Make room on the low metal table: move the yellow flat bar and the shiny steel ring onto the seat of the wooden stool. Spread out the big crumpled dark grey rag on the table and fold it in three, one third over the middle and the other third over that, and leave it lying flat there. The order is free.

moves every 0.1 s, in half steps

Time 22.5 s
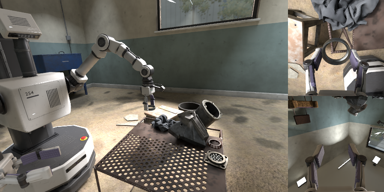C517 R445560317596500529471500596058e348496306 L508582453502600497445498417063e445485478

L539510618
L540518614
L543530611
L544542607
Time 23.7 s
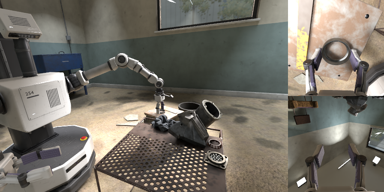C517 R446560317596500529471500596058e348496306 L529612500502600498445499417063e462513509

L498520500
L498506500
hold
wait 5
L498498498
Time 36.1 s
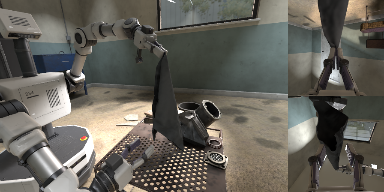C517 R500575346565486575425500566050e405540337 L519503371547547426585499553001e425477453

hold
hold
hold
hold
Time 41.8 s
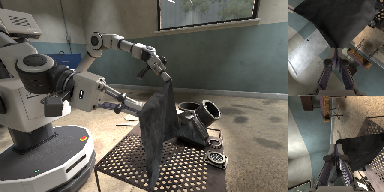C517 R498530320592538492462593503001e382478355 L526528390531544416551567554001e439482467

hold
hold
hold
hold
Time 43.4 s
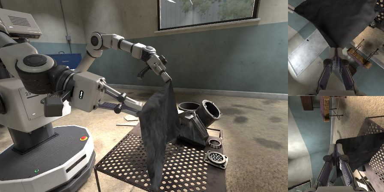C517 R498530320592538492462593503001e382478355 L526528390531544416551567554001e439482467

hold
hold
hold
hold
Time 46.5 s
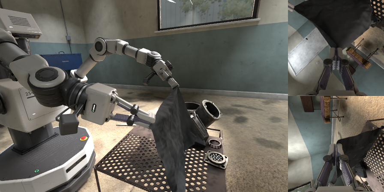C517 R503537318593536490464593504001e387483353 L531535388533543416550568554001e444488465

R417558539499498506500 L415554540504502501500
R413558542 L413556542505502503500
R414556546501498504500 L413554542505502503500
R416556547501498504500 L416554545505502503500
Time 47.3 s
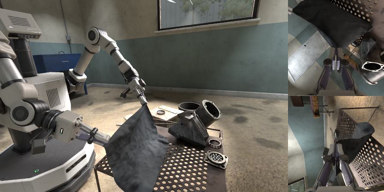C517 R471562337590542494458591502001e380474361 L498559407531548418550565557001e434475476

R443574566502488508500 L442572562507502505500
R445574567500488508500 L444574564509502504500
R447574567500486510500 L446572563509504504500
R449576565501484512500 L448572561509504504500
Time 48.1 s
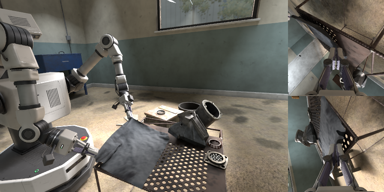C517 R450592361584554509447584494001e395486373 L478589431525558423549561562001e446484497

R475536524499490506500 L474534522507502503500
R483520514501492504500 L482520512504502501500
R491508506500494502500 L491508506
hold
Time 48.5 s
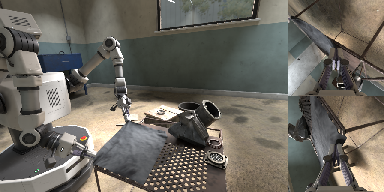C517 R446597365582556514445583491001e397489373 L474594434524561424550559563001e449487500

hold
hold
hold
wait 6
R475492506503494503500 L490496502501506506500
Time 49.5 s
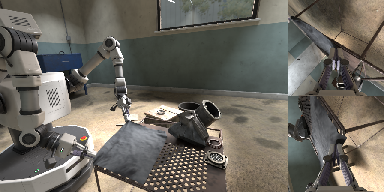C517 R446597365581556514445583490001e397489372 L474594434524561425550559564001e448487500

R452484513506488509500 L481494508504512509500
R446478516507486513500 L478492511504514509500
R460476515507486515500 L484488510504514509500
R489468505507490515500 L500476502504508509500
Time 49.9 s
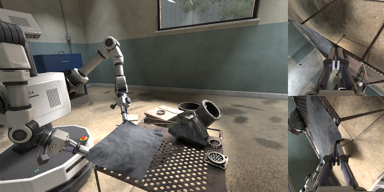C517 R437593368575562523439579489001e391482368 L470593436513564424551561560001e447486505

R515458493508494517500 L517462492504504507500
R537456482508498519500 L533458482504500507500
R552462474508500519500 L548464475504500509500
R561474470511500520500 L557476471507500511500
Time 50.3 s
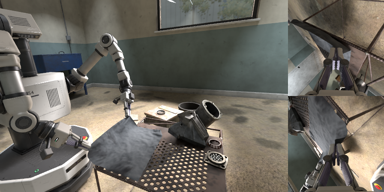C517 R444585365567569529430571492001e383475367 L477585433508567426549562561001e443481501

R566484467511500520500 L561486470507500513500
R568496466511500522500 L563496470505500513500
R565508469509500523500 L563508470505498513500
R561524470509502523500 L559524472505498513500
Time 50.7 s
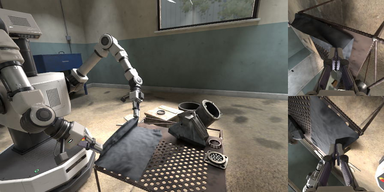C517 R458584358555576534420560496001e386480361 L490585427501571430543563564001e447484489

R556536473511502522500 L554536474505498513500
R546550477511500522500 L546550477505498515500
R537556482511500522515 L537554482507500513515
R518538490507502515500 L521536491504500507500
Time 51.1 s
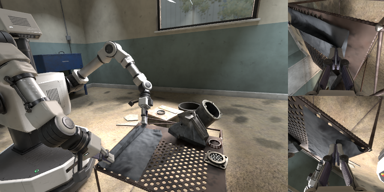C517 R468594353542581540411546501002e395493354 L500594422493574433537564567003e454496480

R505512497 L505512497
hold
R498498500500500500500
hold
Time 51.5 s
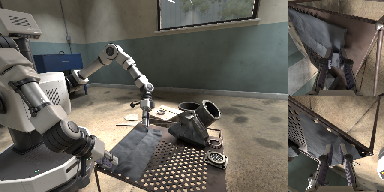C517 R469596353541582541410544502016e396495353 L501596422493574433536564568017e455498479

hold
hold
R507496496 L517498492
R517496492498500498500 L533496484502502498500
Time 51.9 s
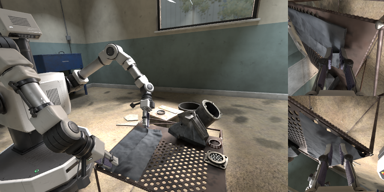C517 R470596353540582541410544502016e397495353 L502596421493574433536564568017e455499479

R523492491493494497500 L538492479503512485500
R519488494487488495500 L529486483504526470500
R516480497480482492500 L517480486508546451500
R512478499473478490500 L510478488510560436500
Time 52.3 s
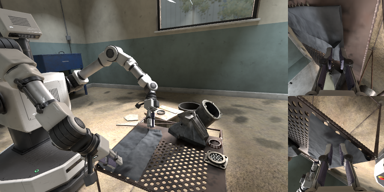C517 R474594351540584537412546491016e398496355 L508594418495577437559553561017e455500474

R513476501469474489500 L506476488513570429500
R513480501469474490500 L504480489518572433500
R514484499470474492500 L505484487520574434500
R516490497470474492503 L506488482521576438500
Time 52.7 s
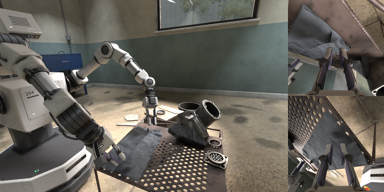C517 R477590351540588526419547465016e398493361 L510590415505584446597509523017e450495469

R520494496470474492500 L508492480523576439500
R521498493470474494500 L507498478524578441503
R521502491470474496500 L507502478527578445500
R523502491470472496500 L509504477529580446500
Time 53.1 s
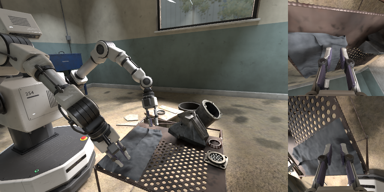C517 R481590350539591514429540441019e399494365 L511590411514589456589470467020e447494461

R523504491470472496500 L509502475531580448500
R523504491470474496503 L509502475534580451500
R523504491469474499500 L507502476537582455500
R523502491469474501500 L509502477538582457503
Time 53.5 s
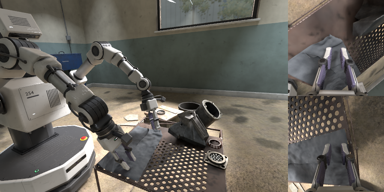C517 R486591348539592503444526422022e402498369 L514591406523592467542460418020e443495453

R523504491469472501500 L509502477540582458500
R523504491471472500500 L509504475540582460505
R523504491472474502500 L507504476544582466500
R521502491472476504500 L507502478544576470500
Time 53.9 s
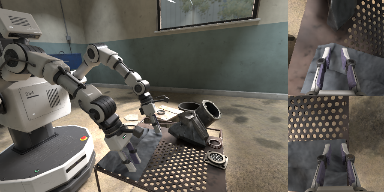C517 R491592346539592491460508409022e405502371 L516592401532592478479484404025e440498445

R513502495482484502500 L505500487528550479500
R506498499492494500500 L501498494510520492500
hold
R498498500500500500500
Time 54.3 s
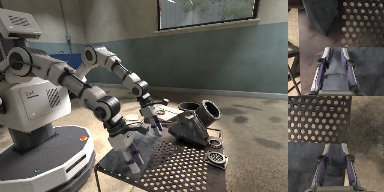C517 R493592345538591486467500406022e406504372 L516592399536592482456500410025e439500442

hold
hold
L467490526500498500489
L437484547500498500484
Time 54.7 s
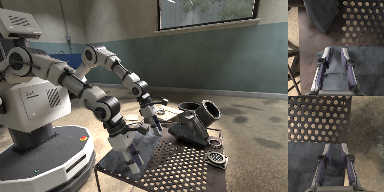C517 R493592345538592487467500406022e406504372 L514592400536592482457499410024e438497443

L423480560500500498500
L426490562500500500491
L430498565
L436506563
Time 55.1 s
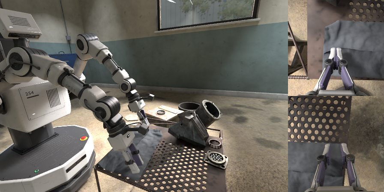C517 R493592345538591487467500406022e406504372 L500590413537591482457499409000e429484446

L456524549
L481540527
L509534504
L526516490
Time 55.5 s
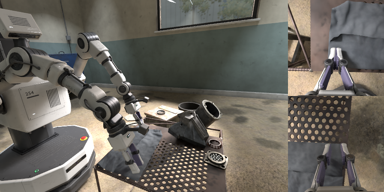C517 R493592345538591487467500406022e406504372 L496596419536591482457499409000e430484448

L535504484
L539502483
L541500483
L539498481500500500518
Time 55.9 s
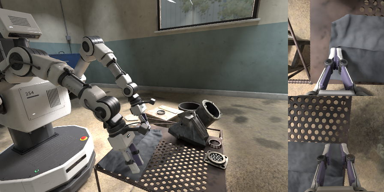C517 R493592345538591486467500406022e406504372 L504597416536592482458499409000e435489448

L535484474
L531472464500500498524
L529470457
L530480452
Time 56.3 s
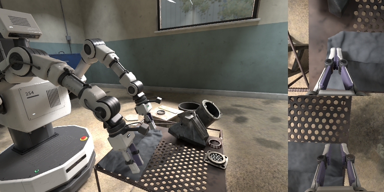C517 R493592345538591486467500406022e406504372 L511593409536592483458499409001e437492447

L531492448
L530496450
L519498467
hold
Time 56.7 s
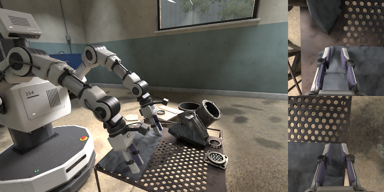C517 R493592345538591486467500406022e406504372 L517592399536592483458500409024e439499443

hold
hold
hold
hold
R501514496 L503514495
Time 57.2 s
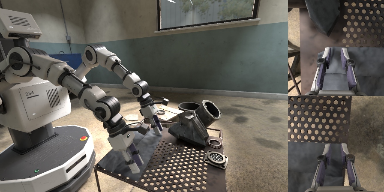C517 R493592345538591486467500406022e406504372 L517592399536591482457499409024e439499443

R504528491 L506528490
R504534491 L506536490
R502526498500500498490 L503526493500500500488
R501514506 L497514495
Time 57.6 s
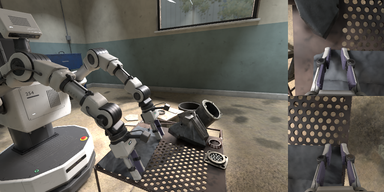C517 R494598344538591487467500406022e408508370 L518598398536592483458499409023e442504441

R502504510500500500478 L494504491500500498490
R503502512 L493502487500500500494
R503502512 L493502487500500500494
R502500510 L496502493500502500495
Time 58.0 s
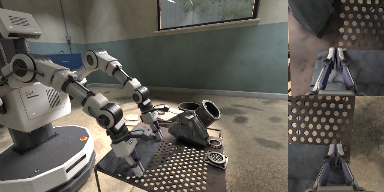C517 R495599346538591486467500406002e408509371 L517599395537591483458500409003e441505440

hold
L498500500
R498498500 L498498500500500500495
R494484501 L494484501
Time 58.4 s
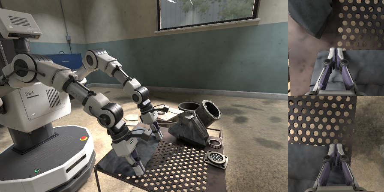C517 R495599346538591486467500406002e408509371 L517598395537591482457500410002e441505440

R491470504 L491470504
R487458505 L487458507
R487460505 L487460507
R493474504 L493474504
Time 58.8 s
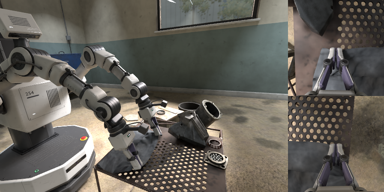C517 R493592347538591487467500406002e406503373 L515592396537591482457500410002e438500440

L496490501
R500498500
hold
R498496500
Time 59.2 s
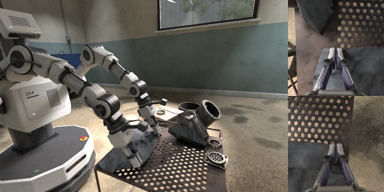C517 R493591347538591487467500406002e405502374 L514591396536591483457500410002e437499441

hold
hold
R493488504508492488500 L493488504485510499500
R485478505514484479500 L487476507473522498500
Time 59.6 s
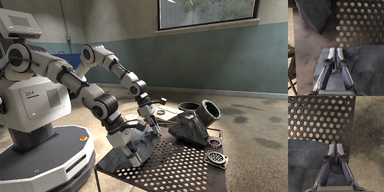C517 R492590348543590491470504405002e405501373 L514590396536590475453495412002e437498442

R479468505516480472500 L486468511468528493500
R479470505516480472500 L486470511468528493500
R479474505516482470500 L484474512467528491500
R477474507516484470500 L482472512465524489500
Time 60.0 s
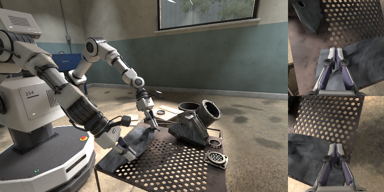C517 R488584349560579507485519403001e399492369 L510584399533580449437479426002e438490452

R468472511520492469500 L475470516463512492500
R458470515523502466500 L466470520460500495500
R451474519525508466500 L458474524458494497500
R447482520526510468500 L457484526459492499500
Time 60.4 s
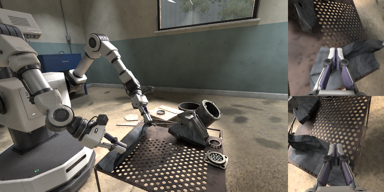C517 R479579352577562517490537408001e393485366 L503579403536561430436462434002e439484461

R445496520528510469500 L455498526459490501500
R443510521528510469500 L452510525462490502500
R445524520526510472500 L452524525462490502500
R447534520525508474500 L456534524464492502500
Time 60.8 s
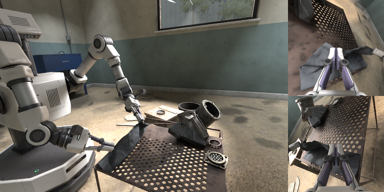C517 R467582356589541520493556417001e392486362 L494582408541541418441444442002e443486467

R455546518521506477500 L462544521469494501500
R461554517518504480500 L467552518474496502500
R469560515515502484500 L471558515478498503500
R472558512511502487500 L476558512482498502500
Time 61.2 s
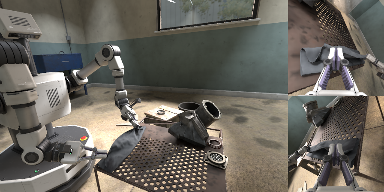C517 R460593359594527521498565424001e400498356 L487593412543527414444434451001e453499468

R483538508507500492500 L485536505
R493514504503500497500
hold
hold
L500500500
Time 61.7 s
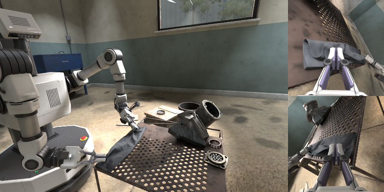C517 R458597360595524521499567426001e403505354 L486596413544524413444432453001e455505467

hold
hold
R500498500 L500500500
R502498500
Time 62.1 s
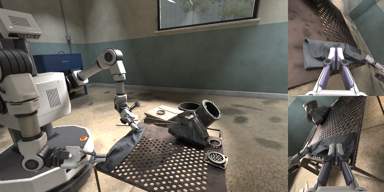C517 R458597360595525521499567426001e403505354 L486597413544525413444432453001e456505467

hold
hold
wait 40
R509474496495498505500 L507474496506502499500
R522450489490498510500 L517450494514502499500
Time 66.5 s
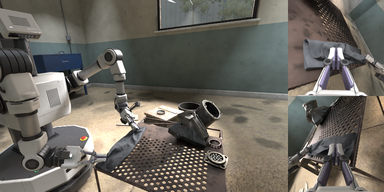C517 R459595360594526521499566425001e402503355 L487595412543526414443433452001e455503467

R531438485485496516500 L525438490522504499500
R537444483482496520500 L530446487526504498500
R543454482479494523500 L535454482533508499500
R549460481475492526500 L540460477536508498500
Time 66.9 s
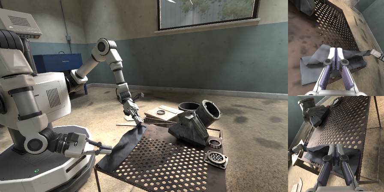C517 R467584356589540520493556417001e394489360 L493585410540540418441443443001e446489468

R551472480474490530500 L543470474540510497500
R553484480472488531500 L543484474540512497500
R555496480472486531500 L545496474540512497500
R553506480472488531500 L543504474541512499500
